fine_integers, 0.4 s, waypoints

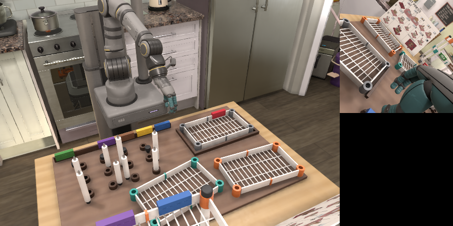R 428 83 114, 1 1 -100, 100 -3 1, 32, tips 12 17 105, 20 62 106, 5 61 105. Base. Camera 1175 -249 663, -75 33 -57, 43 90 -3
42757,8305,11427,-22483,-21903,-214,3189,1225,1717,10467,1966,6197,10590,540,6135,10543,0,0,0

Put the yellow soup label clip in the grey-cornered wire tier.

41404,-1025,8492,-22488,-21928,-63,3174,1236,1727,10469,1963,6204,10588,544,6143,10540,-9,-4,3
